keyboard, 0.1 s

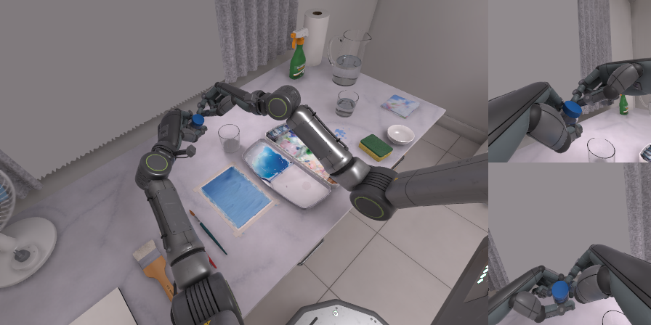R -152 495 585, -80 58 -15, -39 -32 86, 0, tips 12 63 142, 21 69 146, 7 52 84, -12 48 75, -25 47 68. L -173 539 592, 44 62 65, 33 56 -76, 0, tips 28 -40 145, 21 -61 144, 7 -55 71, -12 -52 66, -26 -50 60. Camera 728, -5 78 63, 100 6 0

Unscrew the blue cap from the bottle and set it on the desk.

R> r1 thumb -3 -21 14 index -4 22 12 middle 0 0 3 ring 0 0 3 little 0 -1 3 L> x1
